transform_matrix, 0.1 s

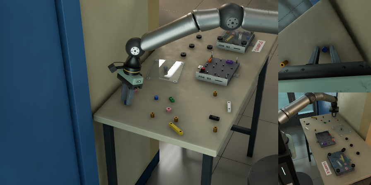R 423 -659 822, 21 -12 -97, -50 -87 0, 28. Camera 1689 48 1849, -73 -38 -57, -44 90 -3
matrix: 0.843 -0.496 0.208 0.423 -0.482 -0.868 -0.119 -0.659 0.240 0.000 -0.971 0.822; gripper: 0.028

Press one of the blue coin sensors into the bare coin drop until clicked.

matrix: 0.842 -0.497 0.209 0.423 -0.482 -0.868 -0.120 -0.659 0.241 0.001 -0.971 0.818
